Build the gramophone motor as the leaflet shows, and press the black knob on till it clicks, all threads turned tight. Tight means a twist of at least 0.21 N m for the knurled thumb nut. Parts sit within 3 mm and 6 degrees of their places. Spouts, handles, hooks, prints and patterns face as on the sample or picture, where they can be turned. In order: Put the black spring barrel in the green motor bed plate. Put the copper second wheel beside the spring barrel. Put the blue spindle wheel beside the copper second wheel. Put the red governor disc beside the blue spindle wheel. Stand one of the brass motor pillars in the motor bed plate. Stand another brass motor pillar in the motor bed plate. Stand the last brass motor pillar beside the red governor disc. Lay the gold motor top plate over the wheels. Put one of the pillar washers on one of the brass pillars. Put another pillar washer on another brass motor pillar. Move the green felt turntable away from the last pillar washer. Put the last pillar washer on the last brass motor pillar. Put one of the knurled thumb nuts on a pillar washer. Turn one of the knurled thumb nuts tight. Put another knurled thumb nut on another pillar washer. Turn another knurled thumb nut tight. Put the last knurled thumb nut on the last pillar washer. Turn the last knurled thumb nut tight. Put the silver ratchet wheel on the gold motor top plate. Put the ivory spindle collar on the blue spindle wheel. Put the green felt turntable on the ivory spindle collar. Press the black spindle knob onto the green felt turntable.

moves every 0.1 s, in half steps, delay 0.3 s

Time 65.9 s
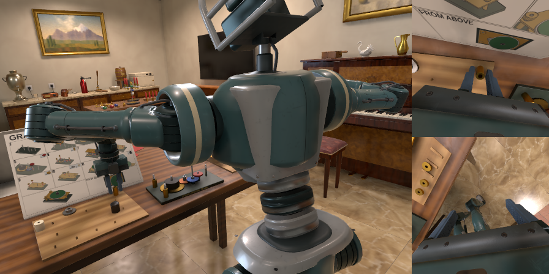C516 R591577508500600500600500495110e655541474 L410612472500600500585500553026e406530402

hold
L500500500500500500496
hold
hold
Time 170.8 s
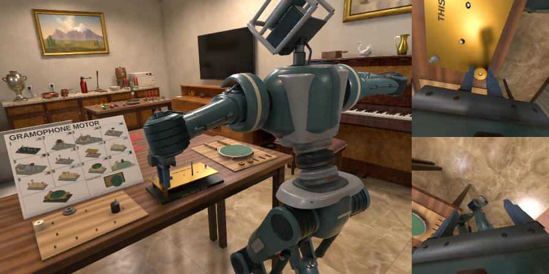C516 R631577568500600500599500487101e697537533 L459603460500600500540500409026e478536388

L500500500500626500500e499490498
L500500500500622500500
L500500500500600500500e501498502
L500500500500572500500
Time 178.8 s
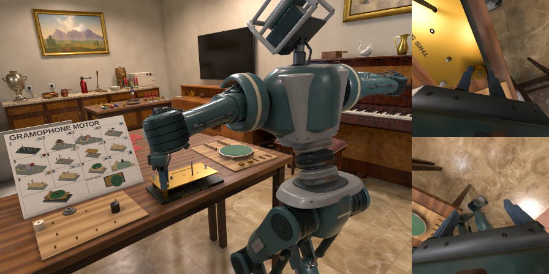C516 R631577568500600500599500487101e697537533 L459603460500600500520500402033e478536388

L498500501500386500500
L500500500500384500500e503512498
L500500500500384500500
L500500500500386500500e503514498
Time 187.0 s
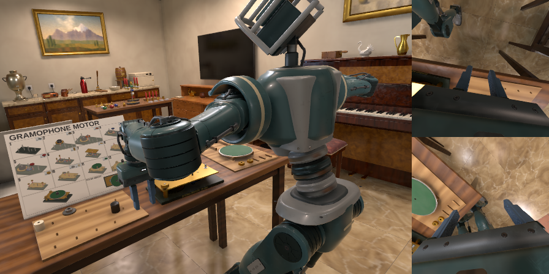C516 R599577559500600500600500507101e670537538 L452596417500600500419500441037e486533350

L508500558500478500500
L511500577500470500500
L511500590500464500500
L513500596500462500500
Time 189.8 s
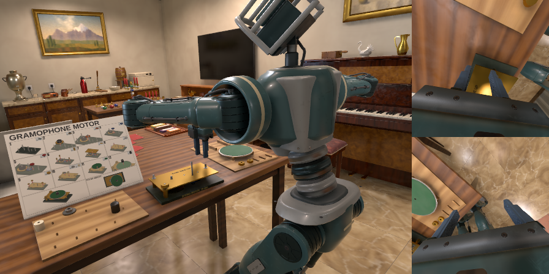C516 R598577558500600500600500507101e669537538 L495596514500600500570500428042e447537455

L575500521502462499500
L574500520500464500500
L575500521500462500500
L575500521500462500500
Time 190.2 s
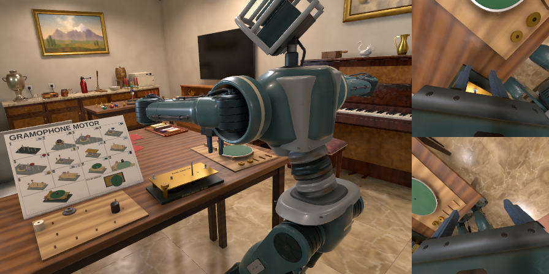C516 R598577558500600500600500507101e669537538 L510596518500600500587500450042e454537467

L570506520499462498500
L563514516501464497500
L551532513502474499500
L538546510500484500500
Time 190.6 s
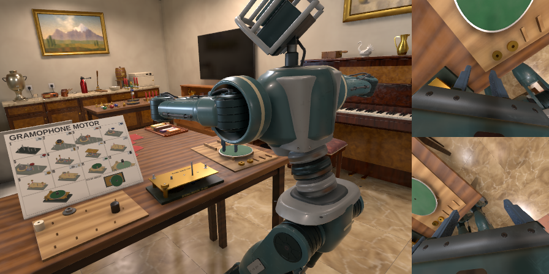C516 R598577558500600500600500507101e669537538 L525597522500600500597500475042e465538478

L523548507500492500500
L511538504e509514505
L500522500
L500508500
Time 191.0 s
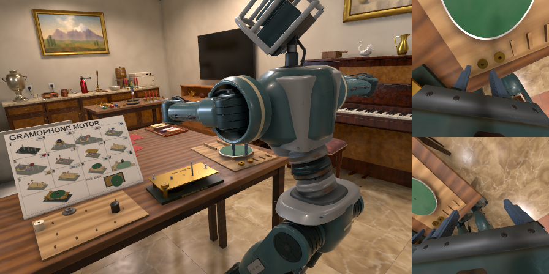C516 R598577558500600500600500507101e669537538 L534605525500600500599500489042e471544483

hold
hold
L500510500
L500522500
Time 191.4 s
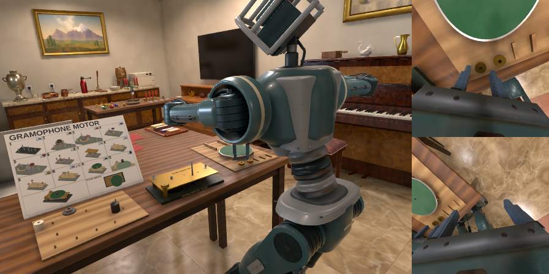C516 R598577558500600500600500507101e669537538 L534608525500600500599500489042e472544484

L500530500
L501528502
L500518500
hold
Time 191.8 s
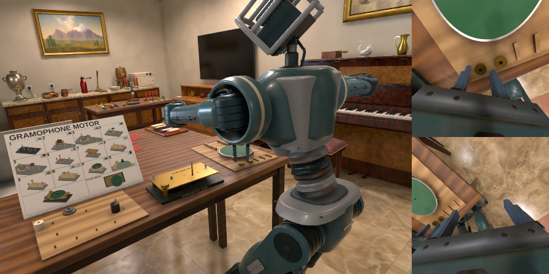C516 R598577558500600500600500507101e669537538 L534612525500600500599500489042e472547483

hold
L500500500500500500496
hold
L500500500500500500496
L502500499500500500496
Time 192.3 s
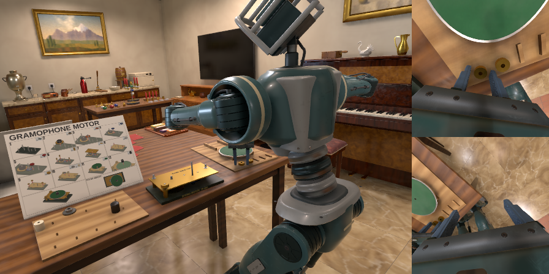C516 R598577558500600500600500507101e670537538 L534614525500600500599500489042e472548483

L502500499500500500496
L500500500500500500496
L500500500500500500496
L500500500500500500496
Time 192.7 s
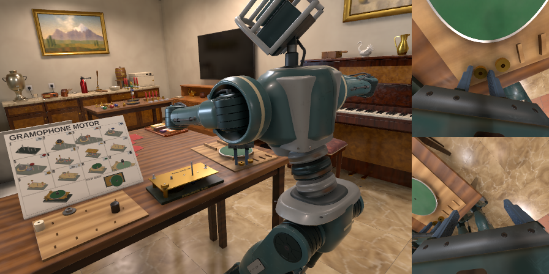C516 R598577558500600500600500507101e669537538 L534614525500600500599500489032e472548483

L500500500500500500496
hold
L500500500500500500496
L500500500500500500505
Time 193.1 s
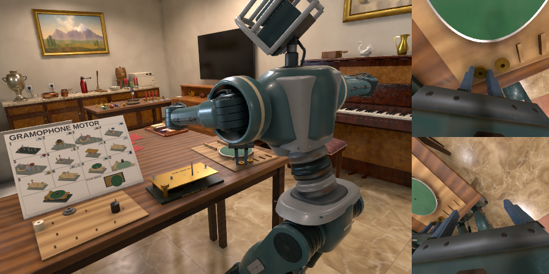C516 R598577558500600500600500507101e669537538 L534614525500600500599500489027e472548483

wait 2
L500484500
L498464501
L489442496500496500500
L480428490500490500500
L459432480500466500500e461460475
L443448470500442500500
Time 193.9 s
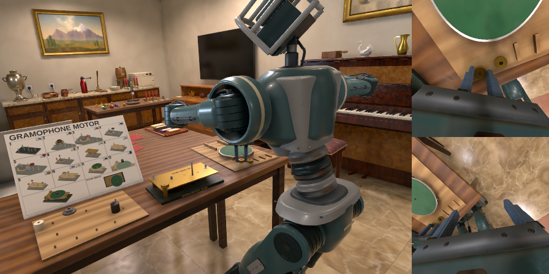C516 R598577558500600500600500507101e669537538 L534607525500600500600500490027e471545483

L425468461499430498500
L416484456497428499500
L414492455498426501500
L416496454498426501500
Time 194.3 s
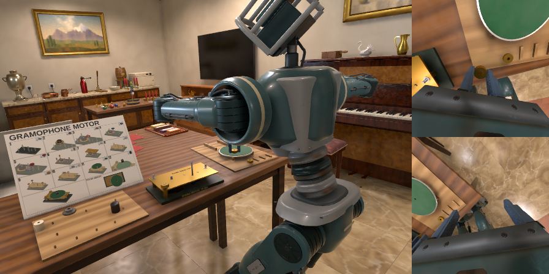C516 R598577558500600500600500507101e669538538 L522596519500600501597500525027e461539475

L416496454500426500500
L416496456500428500500e454490414
L415494457500428500500
L415494457498428501500
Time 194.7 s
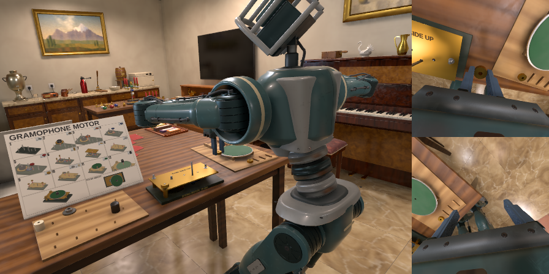C516 R598577558500600500600500507101e669538538 L504595509500600500570500571027e449539458

L416496454498426501500
L416494456500426500500
L416494456500428500500
L416494454498428501500
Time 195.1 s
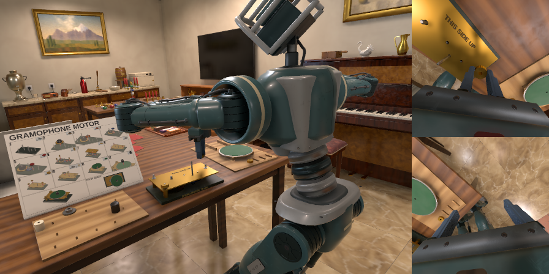C516 R598577558500600500600500507101e670537538 L486593500500600500524500597027e442537439

L416494456498428501500
L414494455500426500500e501488424
L414496455500426500500
L414496455500428500500
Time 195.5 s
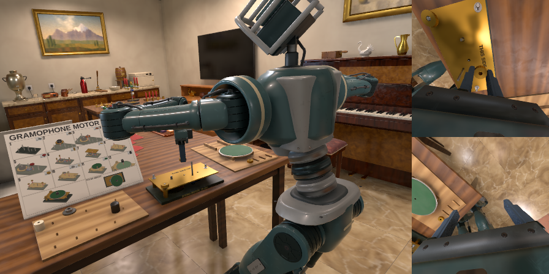C516 R598577558500600500600500507101e670537538 L469592491500600500472500596027e439537421

L417498458500430500500
L425504461498434501500
L449518474499456503500
L476528487501480502500
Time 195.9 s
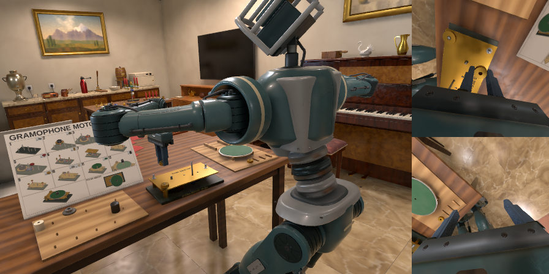C516 R598577558500600500600500507101e669538538 L451591481501600500427500568027e441536406

L492522497
L497508499
hold
hold
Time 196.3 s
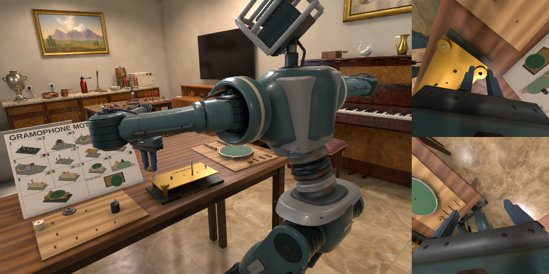C516 R598577558500600500600500507101e669538538 L444596478500600500414500551027e442537402

hold
hold
L501498502
hold
L501500502
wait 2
L505504506
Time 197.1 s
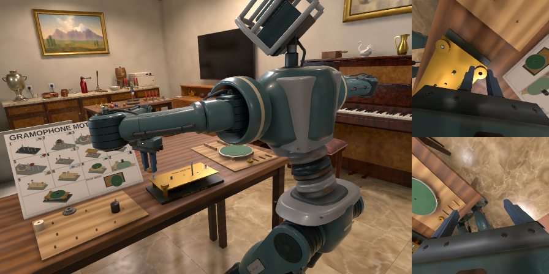C516 R598577558500600500600500507101e669538538 L444596478500600501414500552027e442537402

L509508514
L510510515
L505510511
L503512505
L501512502
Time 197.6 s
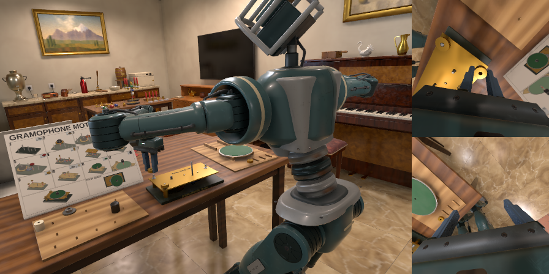C516 R598577558500600500600500507101e669538538 L445597480500600500414500552027e441537405

L500512500
L502512499
L502514499
L500514500
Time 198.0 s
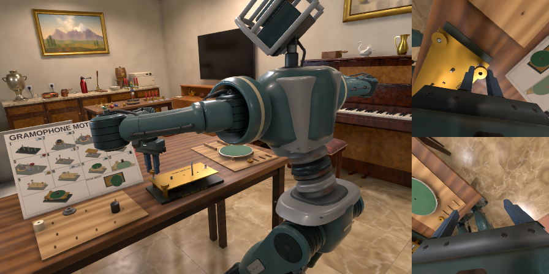C516 R598577558500600500600500507101e669538538 L445599481500600501414500552027e441538406

L500508500
hold
hold
L500502500500524500504
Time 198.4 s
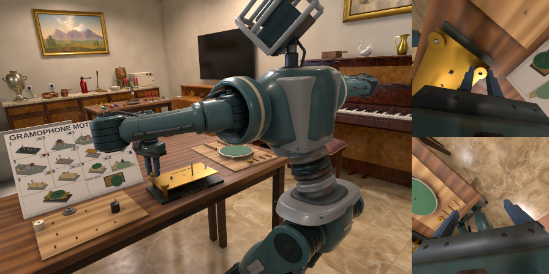C516 R598577558500600500600500507101e669538538 L446602481500600500414500552027e441539406

L499502498500552500500e500494504
L499502498500584500500
L499502498500606500500
L500502500498616501500
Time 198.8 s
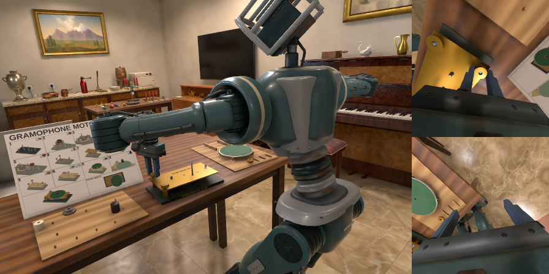C516 R598577558500600500600500507101e669538538 L446602481500600500424500566027e441539406

L500502500498620501500
L498502501500620500500e499494503
L498502501500620500500
L498502501500620500500
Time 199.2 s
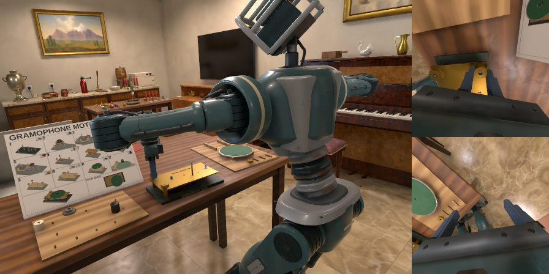C516 R598577558500600500600500507101e670537538 L446602481500600500495500600027e441539406

L498500501500620500500
L499500503500620500500
L499500503500620500500e499494503
L499500503500622500500
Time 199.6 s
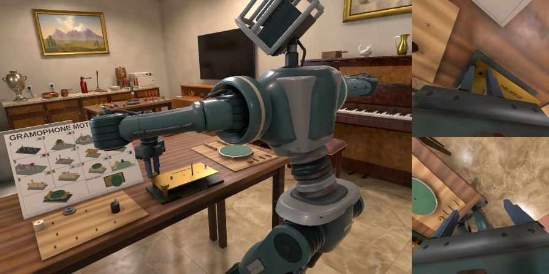C516 R598577558500600500600500507101e669538538 L446602480500600500572500569027e441538406

L499500503500620500500
L501500502500620500500
L502500504502622499500e499494498
L502500504502622499500
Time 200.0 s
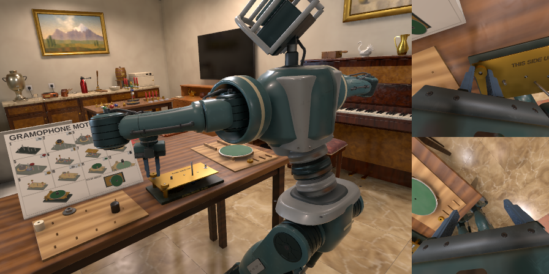C516 R598577558500600500600500507101e670537538 L445602480500600500600500490027e441537406

L502500504500620500500
L504500503500622500500
L504500503502620499500
L503500501502622499500e500494500
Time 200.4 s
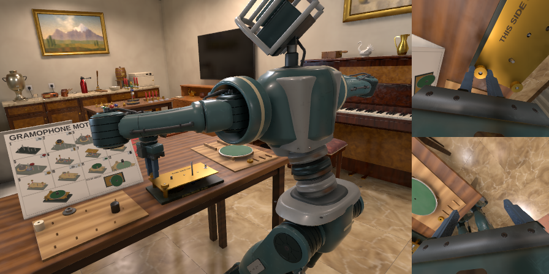C516 R598577558500600500600500507101e669538538 L445602480500600500556500417027e441537406

L503500501500620500500
L503500501500620500500
L503500501499622498500
L503500501499620498500
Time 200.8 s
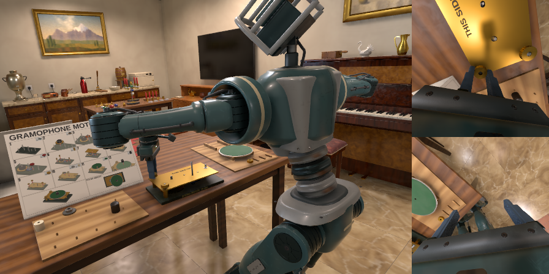C516 R598577558500600500600500507101e669538538 L445602481500600500474500403027e441536406

L502500499500616500500e500496500
L502500499500598500500
L502498499500570500500
L502498499500538500500
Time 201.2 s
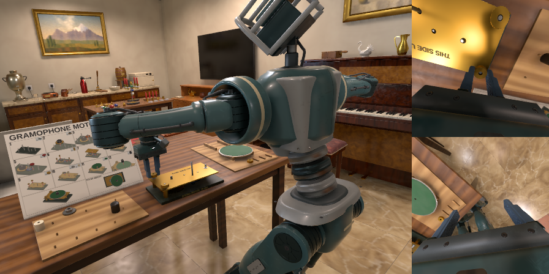C516 R598577558500600500600500507101e669537538 L445602481500600500410500456027e441536406

hold
hold
hold
L502500499500474500510
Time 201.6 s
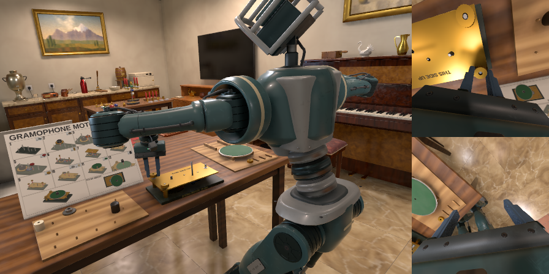C516 R598577558500600500600500507101e670537538 L445602481500600500401500489027e441536406

L502500499500446500507
L502498499500412500500
L498498501500390500500e499494498
L499500498500378500500
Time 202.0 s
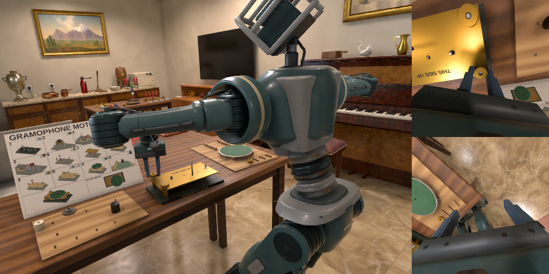C516 R598577558500600500600500507101e670537538 L446602481500600500404500471034e441537406

L500500500500376500500
L500500500500376500500
L498500501500376500500
L500500500500376500500e499496498
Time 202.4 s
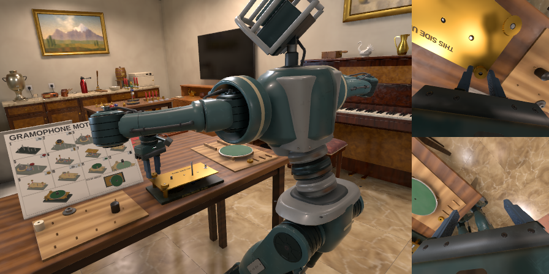C516 R598577558500600500600500507101e670537538 L446602481500600500457500410034e441536406

L500500500500376500500
L500500500500376500500
L500500500500378500500
L500500500500378500500
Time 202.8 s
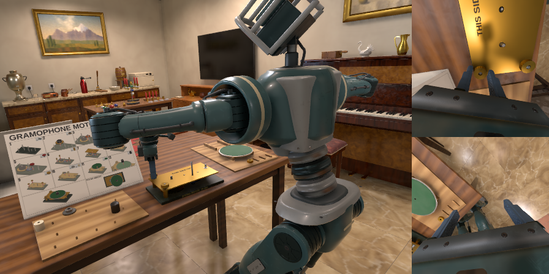C516 R598577558500600500600500507101e669538538 L445602481500600500543500410034e441537406

L500500500502374499500e500496500
L500500500502374499500
L500500500500376500500
L500500500499378498500
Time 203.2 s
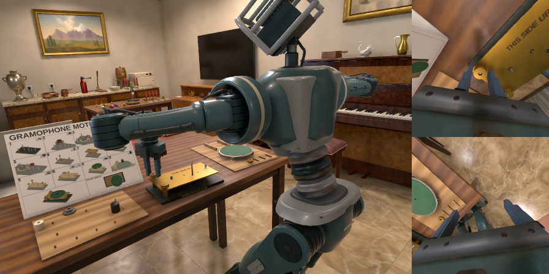C516 R598577558500600500600500507101e669538538 L445602481500600500597500477034e441537406

L500500500500376500500
L500500500500378500500e500498500
L500500500500376500500
L500500500500376500500
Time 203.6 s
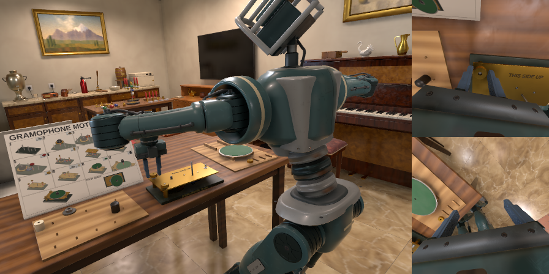C516 R598577558500600500600500507101e669538538 L445602481500600500579500561034e441538406

L500502500500376500500
L500500500500376500500e500502500
L500500500500376500500
L500500500500376500500
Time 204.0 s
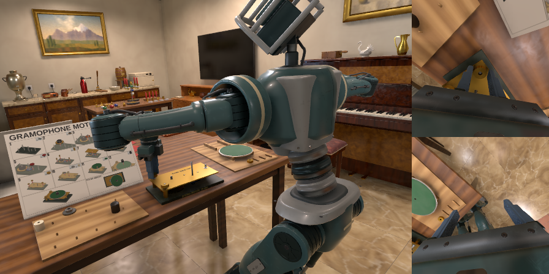C516 R598577558500600500600500507101e670537538 L446602481500600500502500600034e441538406

L500500500500380500500e500500500
L500500500501402502500
L500500500501430502489
L500500500500484500500
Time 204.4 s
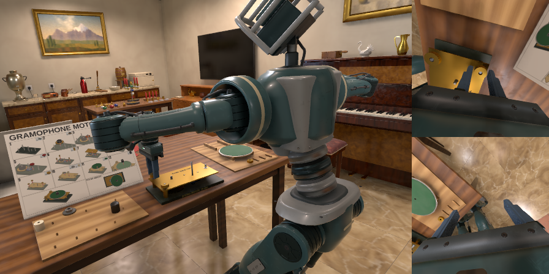C516 R598577558500600500600500507101e670537538 L446602481500600500424500565034e441539406

L500500500500538500500
L500500500500582500500
L500500500500610500500e499490498
L500500500500620500496
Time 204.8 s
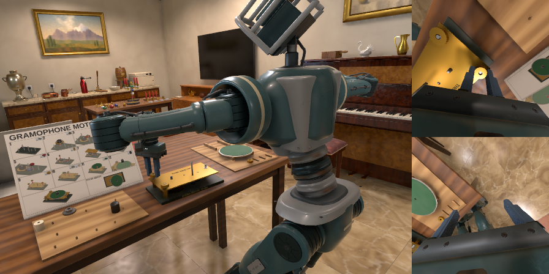C516 R598577558500600500600500507101e670537538 L445602481500600500414500552026e441539406

L500500500500624500500
L500500500500624500500
L500500500500624500500
L500500500500622500500
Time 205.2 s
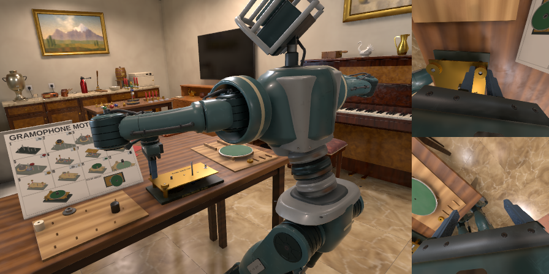C516 R598577558500600500600500507101e670537538 L446602481500600500480500598025e441538406

L500500500500624500500e499492503
L501500502500624500500
L501500502500624500500
L501500502500624500500
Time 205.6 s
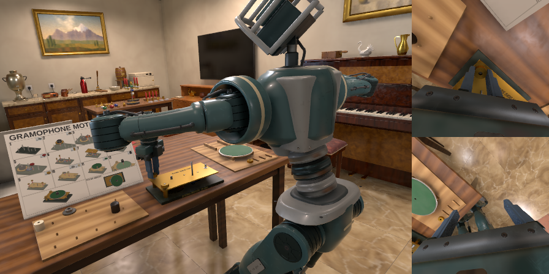C516 R598577558500600500600500507101e670537538 L445602480500600500564500577025e441538406

L501500502500624500500
L501500502500626500500e499496503
L501500502501624502500
L501500502501624502500
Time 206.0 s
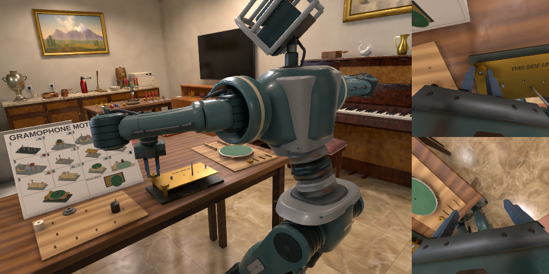C516 R598577558500600500600500507101e669537538 L445602480500600500600500499025e441538406

L501500502500624500500
L501500502500624500500e499494503
L503500501500624500500
L503500501500624500500
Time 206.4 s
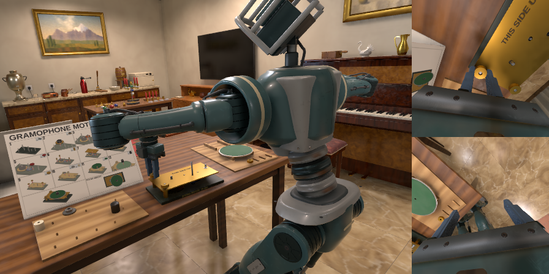C516 R598577558500600500600500507101e669537538 L445602480500600500561500421025e441537406

L503500501500622500500
L503500501500624500500
L503500501500624500500e499494498
L503500501500624500500
